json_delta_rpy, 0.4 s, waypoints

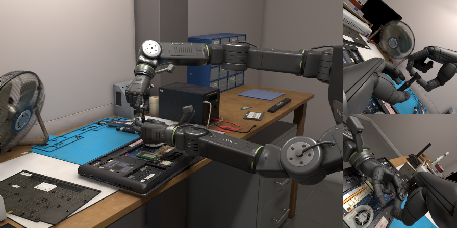R 667 -242 134, 0 5 -100, 47 88 5, 3, tips 16 28 89, 15 48 90, 5 38 53, -9 36 47, -18 35 43. L 662 -235 110, 23 -97 1, -97 -23 0, 23, tips 13 -22 105, 20 -57 106, 5 -57 105, -8 -34 55, -18 -33 50. Camera 730 846 450, -14 -95 -28, -99 14 0

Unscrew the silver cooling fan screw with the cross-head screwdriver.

{"right": {"position": {"x": -0.8, "y": 2.7, "z": -1.0}, "rotation": {"roll": 2.0, "pitch": 0.6, "yaw": 6.7}, "grip": 0.00, "thumb": {"thumb_x": -1.7, "thumb_y": 12.0, "thumb_z": -5.0}, "index": {"index_x": 2.7, "index_y": -12.9, "index_z": -6.6}, "middle": {"middle_x": 0.0, "middle_y": 0.0, "middle_z": -0.1}, "ring": {"ring_x": -0.3, "ring_y": -0.6, "ring_z": -0.4}, "little": {"little_x": 0.6, "little_y": -0.7, "little_z": 0.6}}, "left": {"position": {"x": 0.7, "y": -0.2, "z": -0.7}, "grip": 0.29, "thumb": {"thumb_x": -0.1, "thumb_y": -0.1, "thumb_z": 0.0}, "index": {"index_x": 0.0, "index_y": 0.8, "index_z": 0.0}, "middle": {"middle_x": 0.0, "middle_y": 0.7, "middle_z": 0.0}, "ring": {"ring_x": -0.1, "ring_y": -0.7, "ring_z": -0.4}, "little": {"little_x": 0.2, "little_y": 0.0, "little_z": 0.1}}}
